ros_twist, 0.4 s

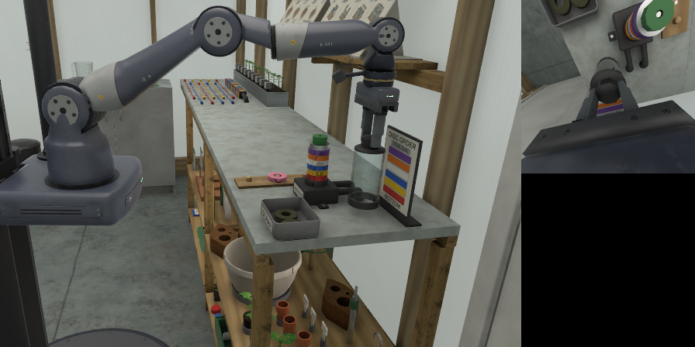R 722 -54 179, 0 0 -100, -18 98 0, 38. Base. Camera 414 -975 434, 6 94 -35, 100 -6 4

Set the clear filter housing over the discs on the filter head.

twist: {linear: {x: -0.091, y: -0.020, z: 0.175}, angular: {x: 0.01, y: 0.01, z: 1.89}}
gripper: {position: 0.029}
cmd_vel: {linear: {x: 0.000, y: 0.000}, angular: {z: 0.000}}
